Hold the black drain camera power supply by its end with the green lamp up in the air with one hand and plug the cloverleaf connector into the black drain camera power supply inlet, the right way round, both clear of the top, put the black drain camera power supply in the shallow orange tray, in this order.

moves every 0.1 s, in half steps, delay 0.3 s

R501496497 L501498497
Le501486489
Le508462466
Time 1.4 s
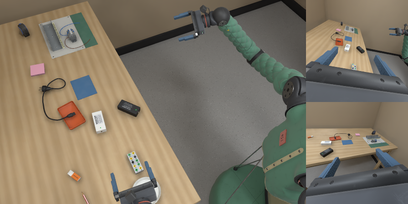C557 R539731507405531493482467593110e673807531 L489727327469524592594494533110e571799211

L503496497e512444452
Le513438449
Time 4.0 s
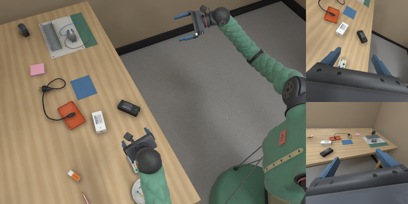C557 R539731507405531493482468593110e673807531 L491753372473565571584480550094e547761219

L504546589484470503500
L503546592487470506497
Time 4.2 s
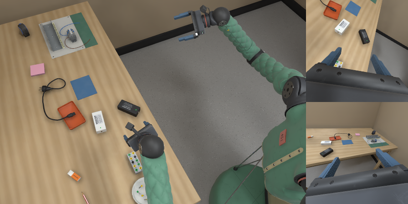C557 R539731507405531493482468593110e673807531 L492759382469571564579483558091e540761229

L502546590490470509500
L502544590494470513497e469512618
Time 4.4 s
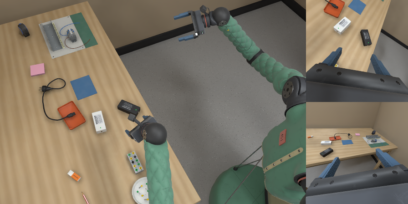C557 R539731507405531493482468593110e673807531 L492764392463574555573487567088e535760239

L503544592499470515500e476516618
L502542590501472516500
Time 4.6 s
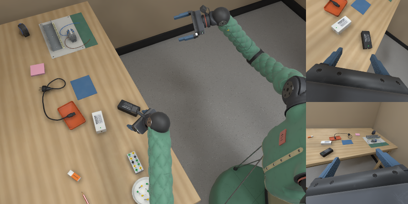C557 R539731507405531493482468593110e673807531 L492769401456576548566491575085e530761251

L502536575502478514500
L502526556502484512500
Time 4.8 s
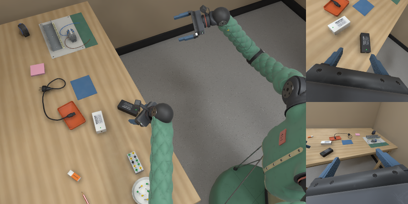C557 R539731507405531493482468593110e673807531 L491774411447574541558496581082e527762262

L501514535503490509500
R503494495 L502508520502494506497
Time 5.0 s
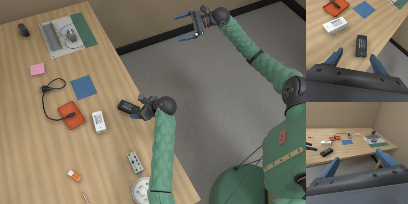C557 R539731507405531493482468593110e673807531 L492779420440571536550498587082e525763274

L501502508501496504497
L503500501501498502497
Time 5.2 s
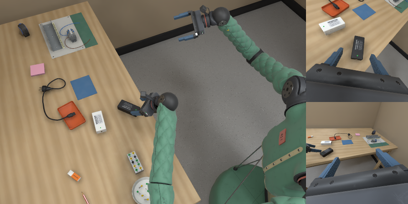C557 R539731507405531493482468593110e673806531 L491781425435569533546500589082e524765281

hold
hold
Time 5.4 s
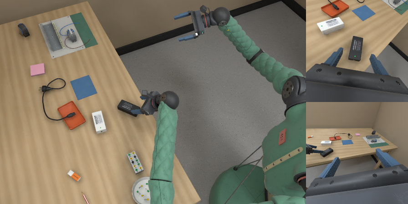C557 R539731507405531493482468593110e673806531 L491782427434567533544500590079e524766285

hold
hold
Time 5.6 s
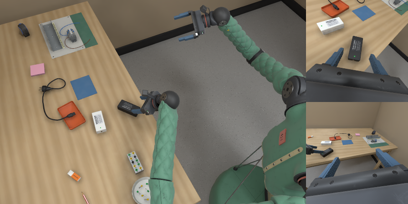C557 R539731507405531493482468593110e673806531 L492782428433567532543500590079e524767285

hold
R501496497 L501496497
hold
L501494496
L503494495
L503494497
hold
